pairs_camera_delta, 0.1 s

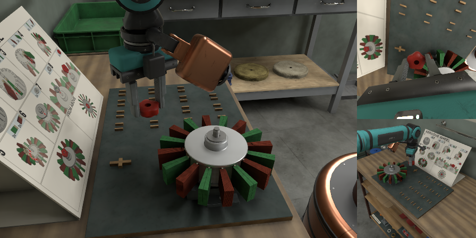R -60 -26 577, 1 82 57, 82 -33 47, 44. Camera 441, -1 -82 -57

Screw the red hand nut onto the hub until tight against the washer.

position x=+61 y=+0 z=-36 rotation rx=-0.2 ry=-24.8 rz=-17.8 grip=-10
